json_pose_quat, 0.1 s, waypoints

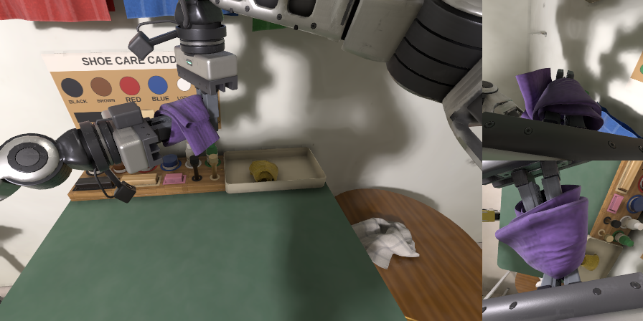R 502 -9 1076, 1 0 -100, 89 46 1, 6. L 487 19 1095, 46 -89 0, 89 46 6, 7. Base. Head -8 36. Camera 127 -12 1266, 80 -11 -59, -14 -99 0
{"right": {"position": [0.502, -0.009, 1.076], "rotation": [0.002, 0.517, 0.856, 0.002], "gripper": 0.006}, "left": {"position": [0.487, 0.019, 1.095], "rotation": [0.616, 0.385, 0.592, -0.349], "gripper": 0.007}, "base": [0.000, 0.000, 0.000], "head": [-0.141, 0.629]}

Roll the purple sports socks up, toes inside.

{"right": {"position": [0.502, -0.010, 1.077], "rotation": [-0.003, 0.520, 0.854, 0.000], "gripper": 0.004}, "left": {"position": [0.488, 0.019, 1.095], "rotation": [0.616, 0.384, 0.593, -0.349], "gripper": 0.008}, "head": [-0.142, 0.631]}
